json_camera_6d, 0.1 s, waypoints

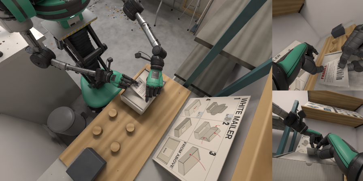R -3 -41 674, 92 32 22, 23 2 -97, 0, tips 15 42 123, 17 53 125, 6 45 62, -10 43 56, -22 42 51. L 58 28 636, -13 80 58, 15 -57 81, 32, tips 15 -14 124, 15 -79 125, 6 -44 74, -10 -40 66, -22 -39 60. Base. Camera 715, 4 -43 -90
{"right": {"position": [-0.003, -0.041, 0.674], "rotation": [0.319, -0.946, 0.056, 0.230, 0.019, -0.973], "gripper": 0.000, "thumb": [0.015, 0.042, 0.123], "index": [0.017, 0.053, 0.125], "middle": [0.006, 0.045, 0.062], "ring": [-0.010, 0.043, 0.056], "little": [-0.022, 0.042, 0.051]}, "left": {"position": [0.058, 0.028, 0.636], "rotation": [-0.980, -0.193, 0.049, 0.152, -0.566, 0.810], "gripper": 0.032, "thumb": [0.015, -0.014, 0.124], "index": [0.015, -0.079, 0.125], "middle": [0.006, -0.044, 0.074], "ring": [-0.010, -0.040, 0.066], "little": [-0.022, -0.039, 0.060]}, "base": [0.000, 0.000, 0.000]}

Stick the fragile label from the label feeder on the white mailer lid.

{"right": {"position": [-0.003, -0.041, 0.674], "rotation": [0.318, -0.947, 0.054, 0.240, 0.026, -0.970], "gripper": 0.001, "thumb": [0.018, 0.051, 0.120], "index": [0.018, 0.044, 0.121], "middle": [0.006, 0.045, 0.062], "ring": [-0.010, 0.043, 0.056], "little": [-0.021, 0.041, 0.052]}, "left": {"position": [0.058, 0.028, 0.637], "rotation": [-0.980, -0.194, 0.034, 0.140, -0.565, 0.813], "gripper": 0.032, "thumb": [0.015, -0.014, 0.124], "index": [0.015, -0.079, 0.125], "middle": [0.006, -0.044, 0.074], "ring": [-0.010, -0.040, 0.066], "little": [-0.021, -0.039, 0.059]}, "base": [0.000, 0.000, 0.000]}
